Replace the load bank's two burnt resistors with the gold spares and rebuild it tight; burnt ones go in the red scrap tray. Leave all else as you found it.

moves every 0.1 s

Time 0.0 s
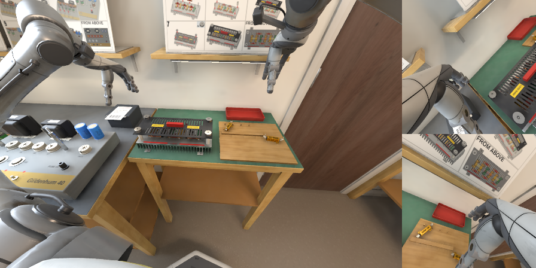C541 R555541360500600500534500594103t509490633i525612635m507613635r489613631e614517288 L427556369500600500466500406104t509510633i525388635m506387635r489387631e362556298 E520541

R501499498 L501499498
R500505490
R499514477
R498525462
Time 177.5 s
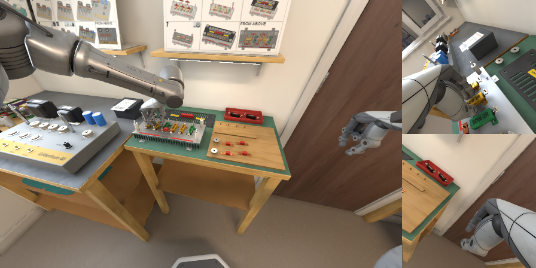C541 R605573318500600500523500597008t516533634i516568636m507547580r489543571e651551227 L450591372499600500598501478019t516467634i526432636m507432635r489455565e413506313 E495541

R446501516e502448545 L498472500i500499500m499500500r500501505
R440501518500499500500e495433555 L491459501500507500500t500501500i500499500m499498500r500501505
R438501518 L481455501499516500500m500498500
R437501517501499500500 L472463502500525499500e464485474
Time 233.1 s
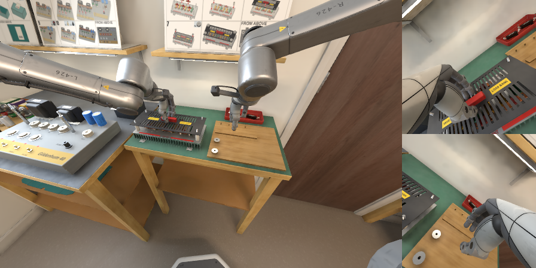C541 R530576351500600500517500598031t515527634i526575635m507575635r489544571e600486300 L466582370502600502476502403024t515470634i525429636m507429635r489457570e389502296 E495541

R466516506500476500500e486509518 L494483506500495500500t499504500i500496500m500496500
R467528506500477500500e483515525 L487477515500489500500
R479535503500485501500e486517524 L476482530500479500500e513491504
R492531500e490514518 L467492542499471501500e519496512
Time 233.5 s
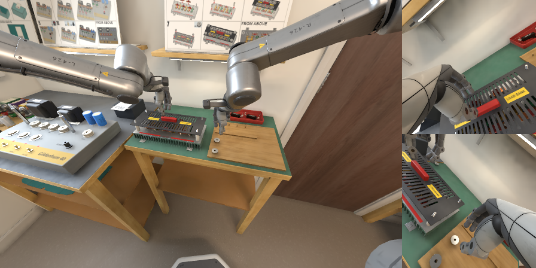C541 R519583353501600500490501600031t515527634i526575635m507575635r489544571e594490308 L462576375502600501486502401031t515473634i525426636m507426635r489457571e391499295 E495541

R500519498e495510510 L463497547499467501500e524502519
Re498505504 L462499548500466501500e526506522
L462500548500466501500e530511526
L464507544500468502500e531517528
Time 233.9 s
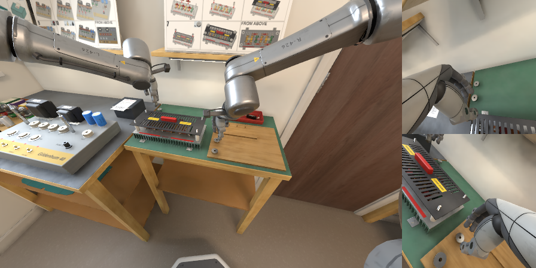C541 R518590353499600500488500599031t515527634i526575635m507575635r489544571e593492310 L445575397501600500537499407032t515474634i525425636m507425635r489457571e401500303 E495541

L472525534500476502500e526524528
L482541522501484502500e518529525
L491542510501492501500e510526518
L496532502
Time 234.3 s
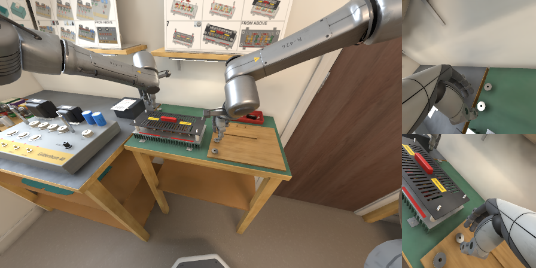C542 R518590353499600500488500599031t515527634i526575635m507575635r489544571e593492309 L437586407500600499559499419032t515474634i525425636m507425635r489457571e408509312 E495541

L500516498
L500505498
hold
hold
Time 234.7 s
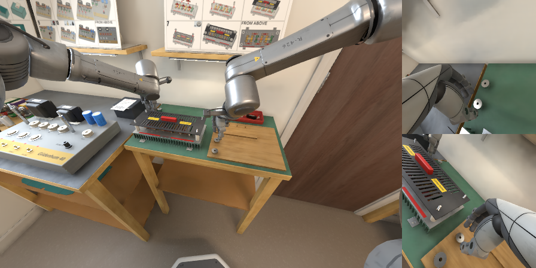C541 R518590353499600500488500599031t515527634i526575635m507575635r489544571e593492310 L436592407500600500560500420032t515474634i525425636m507425635r489457571e408511313 E495541

R499509500 L499509500
R498518501 L499518501
R498521501 L499522501
R499518501t500501500i500499500m500498500 L500519500t501497500i500503500m500502500
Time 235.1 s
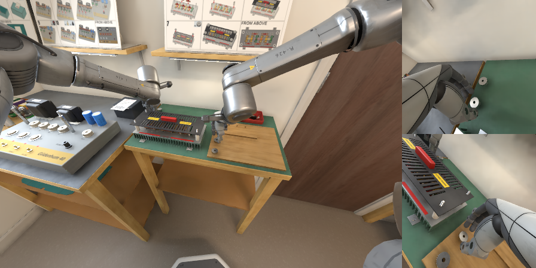C541 R517595353499600500488500599031t515527634i526575635m507575635r489544571e591495313 L436597408500600500560500420032t515474634i525425636m507425635r489457571e408515314 E495541

R500513498t501504500i500495500m500495500 L500513499t501493500i500507500m500505500
R501508498501501500500 L500508498m500505500
Rt501504500i500495500m500495500 Lt501495500i500507499m500505500
R500500499500500500500t500503500i500495500m500501500 Lt500500499m500505500
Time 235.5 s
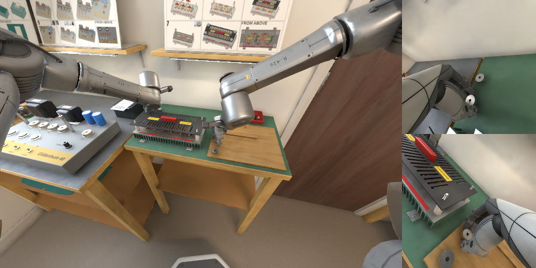C541 R518600353499600500489500599022t515531634i526570635m507570635r489544571e590497315 L436602408500600500560500420021t515468635i525431636m507430635r489457571e408517315 E495541

Rt500503500i500495500m500502500 Li500502500m500502500
Rt500499500i500499500m500499500 Lt501492498i500504499m500502499
Rt500505499i499498499m500495499r500500499 Lt502484496i499506498m500504498r500500497
Rt501511497i499495498m500493498r500500497 Lt502480495i499508497m499507497
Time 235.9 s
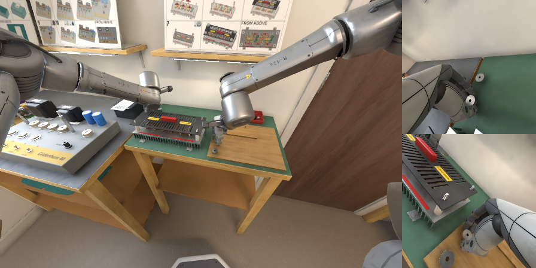C541 R517600353499600500488500599021t515531634i526568636m507569635r489544571e590497315 L436602408500600500560500420018t516467634i526433636m507432635r489457570e408517315 E495541

Rt501515496i499493498m500493498 Lt502482495r500500497
Rt501511497i499495498m500496498r500500497 Lt501483495i498509497r500500497
Rt501510497i499494498m499495498r500500497 L501500499t501484495m500507497r500500497
Rt500510497r500500497 Lt501484495r500500497
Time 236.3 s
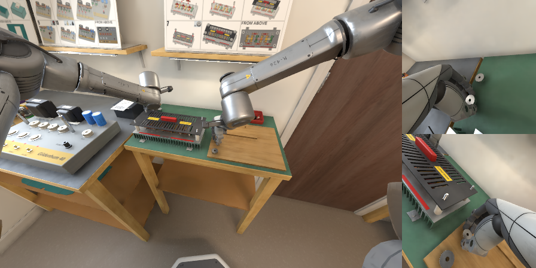C541 R517600353499600500488500599018t516533634i526567635m507568635r489544567e590497315 L436602408500600500560500420017t516466634i525433635m506432635r489456566e408517315 E495541

Rt500510497r500500497 Lt501484495r500499497
Rt500510498r500501497 Lt501484495r500499497
Rt500510498r500501497 Lt501484495r500499497
Rt500510498r500501497 Lt501484495r500499498
